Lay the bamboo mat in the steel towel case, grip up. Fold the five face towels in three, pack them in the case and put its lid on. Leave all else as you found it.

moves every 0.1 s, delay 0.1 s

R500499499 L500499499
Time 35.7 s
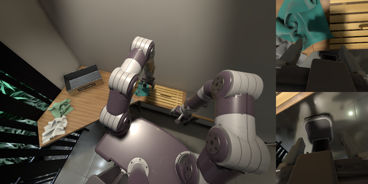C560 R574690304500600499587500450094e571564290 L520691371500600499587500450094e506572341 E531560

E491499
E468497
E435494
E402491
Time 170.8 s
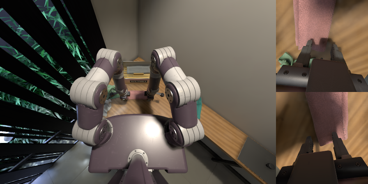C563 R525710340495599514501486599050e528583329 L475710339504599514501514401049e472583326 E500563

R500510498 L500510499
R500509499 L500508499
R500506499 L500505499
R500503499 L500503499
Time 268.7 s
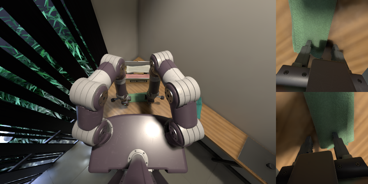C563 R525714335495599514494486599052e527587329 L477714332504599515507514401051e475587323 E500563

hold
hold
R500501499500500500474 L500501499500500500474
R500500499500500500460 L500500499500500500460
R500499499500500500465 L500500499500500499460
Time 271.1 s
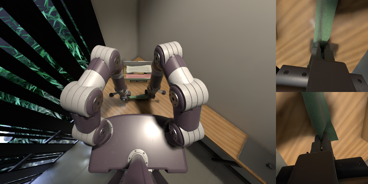C563 R525698339495599513495486599008e530572324 L477699335504599514506514401011e472572318 E500563

R502475517 L501475520
R502473519501501500500 L502473522501501501500
R502473520501502500500 L502473523
R502477517 L501477521500501500500
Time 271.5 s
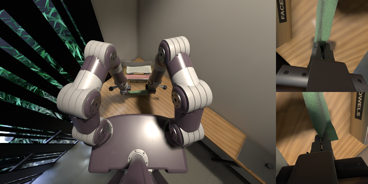C563 R525689346496599515497485599008e533565321 L478689344504599515504515401011e470566315 E500563

R502483513 L501483516500501500500
R502491507 L501491508
R501496502
hold
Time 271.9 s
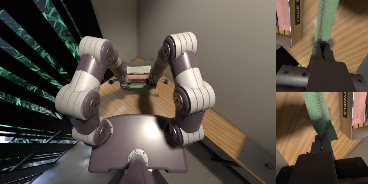C563 R526682352496599515498485599008e535560318 L478682351504599515503515401011e469562314 E500563

hold
R500500499
hold
hold
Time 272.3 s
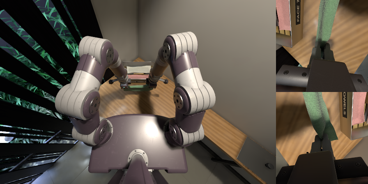C563 R526682352496599515498485599008e535560318 L478682351504599515503515401011e469562314 E500563

hold
hold
hold
hold
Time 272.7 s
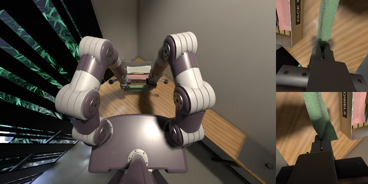C563 R526682352496599515498485599008e535560318 L478682351504599515503515401011e469562314 E500563

hold
hold
hold
hold
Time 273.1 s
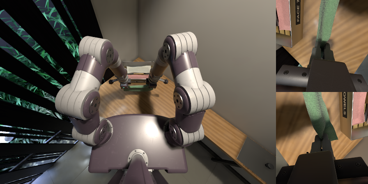C563 R526682352496599515498485599008e535560318 L478682351504599515503515401011e469562314 E500563

hold
hold
hold
hold
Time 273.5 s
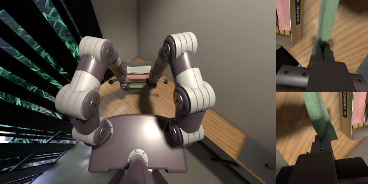C563 R526682352496599515498485599008e535560319 L478682351504599515503515401011e469562314 E500563

hold
R501493505 L500493505501500500500
R501487512501501500500 L500487512
R501481520 L501481521501500500500
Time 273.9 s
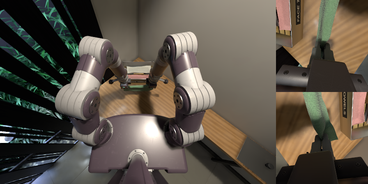C563 R526681353496599515498485599008e536560318 L478681352504599515503515401011e469561314 E500563

R502479526502500499500 L501479526501500500500
R502480531 L501480530502500500500
R502484531502500500500 L501484531
R501490532502501500500 L501490532502500501500
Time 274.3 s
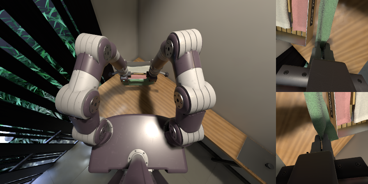C563 R526673364496599517498483599008e537557318 L478673362504598517503517401011e468559314 E500563

R501494534503501500500 L500495533502500500500
R501498536 L500499536502500500500
R500501538503500500500 L500501539502500500500
R500503539 L500503538503500500500
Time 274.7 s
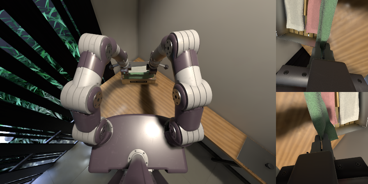C563 R526671378496598519499481598008e538561323 L478671377504598519503519402011e467563319 E500563

R500504536503500500500 L500504535503500500500
R500505527 L500506527
R500508519503500500500 L500508520502500500500
R501514513 L500514513502500500500
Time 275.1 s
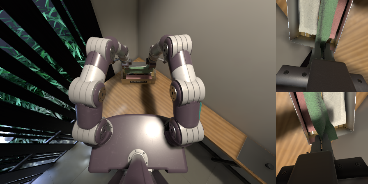C564 R526673392496598521499479598008e538570329 L478673391504598521502521402011e467571326 E500563

R501520510502500500500 L500519509502500500500
R500523507 L500523507502500500500
R500523506502500500500 L499524506
R500522505 L499523504
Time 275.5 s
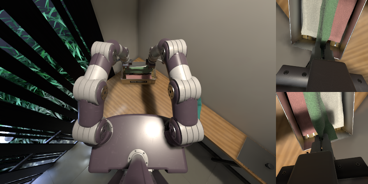C563 R526681397496597522498478597008e538578333 L478681396504597523502523403011e468579331 E500563

R500521504 L500521503
R500519503 L500519502
R500518501500500500500 L500518501
R500516496498500500500 L500516496498500501500
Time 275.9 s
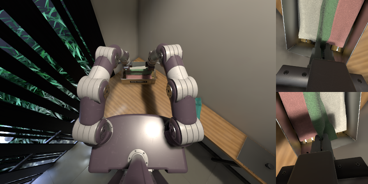C563 R526690400496597523498477597008e537586336 L478690398504597523502523403011e468587333 E500563

R500513491496500499500 L500513491495500501500
R500511487494500499500 L500511487494500501500
R500511485493500499500 L500511485493500501500
R500511485493500499500 L500511485493500501500
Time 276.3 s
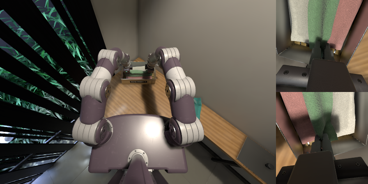C563 R526697397497598518498482598008e537591338 L478697396503598518502518402011e468592335 E500563

R500512485493500499500 L500512486492500502500
R500512487492500499500 L499513486492500502500
R501513488492500498500 L499513487492500502500
R501510490493500499500 L500510490494500501500
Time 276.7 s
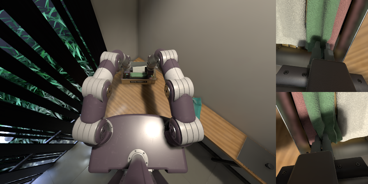C563 R526702391498600507498492600008e536595339 L478702390501600507502507400011e469596336 E500563

R500507492495501499500 L500507493496500501500
R500503495
L499500497499500500500
hold
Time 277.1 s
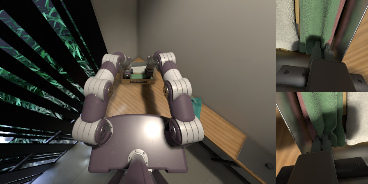C563 R526705389500600500498500600008e536599339 L478706387500600501502501400011e470600337 E500563

L500499499
R500500499500500500522 L500499499500500500518
hold
hold
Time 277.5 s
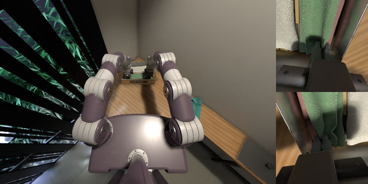C563 R526706389500600500498500600011e536599339 L478706387500600500502500400022e470600337 E500563

hold
hold
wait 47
R500495499 L500496500
R500491499 L500492500
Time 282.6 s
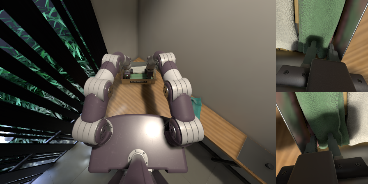C563 R526706389500600500498500600030e536599339 L478706387500600500502500400029e470600337 E500563

R500485499 L500484500
R500478500 L500478499
R500472499 L500472498
R500467498499500500509 L500468497500500500509
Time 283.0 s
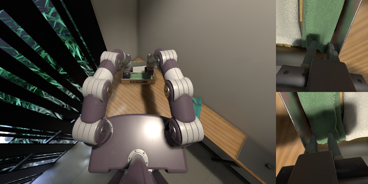C563 R526699389500600501498499600030e536594338 L478699387500600500502500400029e469596336 E500563

R500465494 L500465494
R500465489500500500514 L500465489500500500510
R500471483 L500471483
R500478480 L500478481
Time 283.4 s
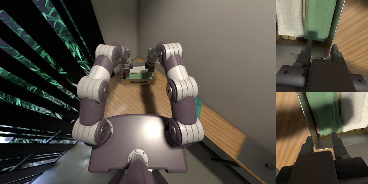C564 R526685386500600501498499600048e536582335 L478685385500600501502501400048e469583332 E500563

R500488486 L499489486
hold
L500500499
hold
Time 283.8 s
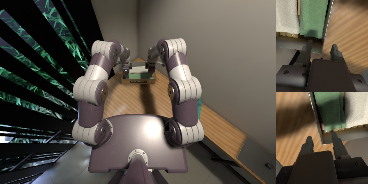C563 R526681382500600500498500600048e537575332 L478681381500600501502501400048e469576330 E500563

hold
hold
R500498498 L500498498
R500498498 L500498498
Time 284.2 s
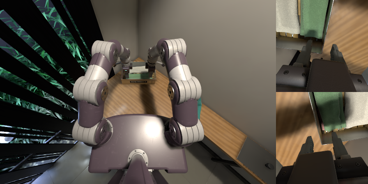C563 R526681382500600500498500600048e536575332 L478681380500600500502500400048e469576329 E500563

hold
hold
R501500488500498500500 L501499490500498500500
R502500476500496500500 L502500479500496500500
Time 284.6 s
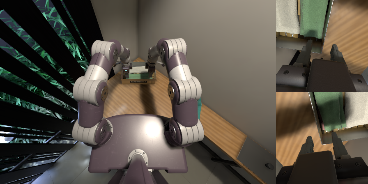C563 R526681381500600500498500600048e537575332 L478681380500600500502500400048e469576329 E500563

R503500464500493500500 L504501466500493500500
R504502458500492500500 L506502457500492500500
R505504460500491500500 L507504454500491500500
R506506465500491500500 L509506456499492500500
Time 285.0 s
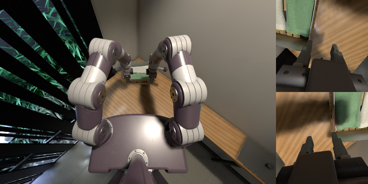C563 R528682367500600500488500599048e537568327 L481682366500600501512501401048e470570324 E500563

R507511470499492500500 L511509458499492500500
R507515474499492500500 L512512458499492500500
R506518477500492500500 L513515457499492500500
R505520479500492499500 L513516459500492499500
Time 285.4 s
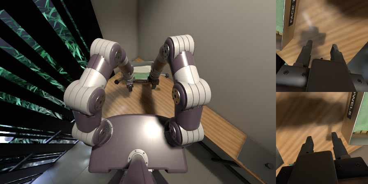C563 R531687355500600500476500597048e538566325 L485686348500600500524500403048e475567318 E500563

R504519485500494499500 L512514467500494499500
R503515491500496500500 L509511476500496500500
R502508496 L505506487499498500500
R500502498500499500500
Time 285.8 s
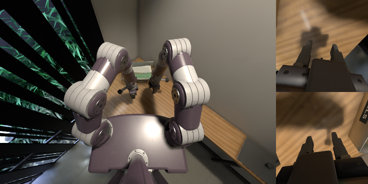C563 R533694350500600500468500595048e538571327 L490692336499600501532501405048e480568315 E500563

R499499499
hold
hold
hold
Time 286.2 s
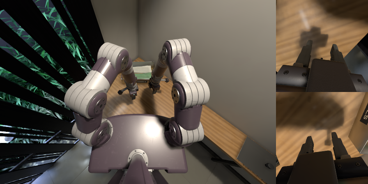C563 R533694350500600500468500595048e538571327 L490692336500600500532500405048e481568315 E500563

R500499500
L500500500
R500500500
hold
hold
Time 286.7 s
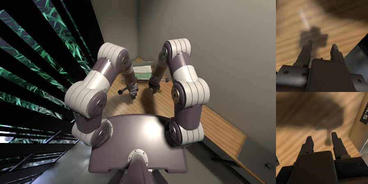C563 R533694350500600500468500595048e538571327 L490692336500600500532500405048e481569315 E500563

hold
B500499497
B500496489
B501492477
B501488464
